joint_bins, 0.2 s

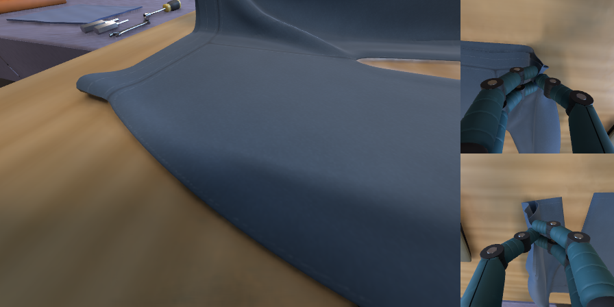R joints 120 89 -72 102 104 -98 -127, 510 -329 190, 6 -2 -100, -98 21 -7, 0, tips 0 -6 145, 12 1 145, -12 3 146. L joints 137 50 -102 83 -69 75 45, 585 86 113, 7 -1 -100, 98 -20 7, 0, tips 0 7 146, 12 -7 147, -12 -6 147. Torso joints 355. Base. Head 5 49. Camera 169 7 93, 65 6 -76, 9 -100 0

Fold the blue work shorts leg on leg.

133 135 134 140 134 123 136 0 128 128 128 128 128 128 128 128 128 132 133 129 136 128 129 132 0 128 128 128 128 128 128 128 128 128 128 128 128 128 128 128
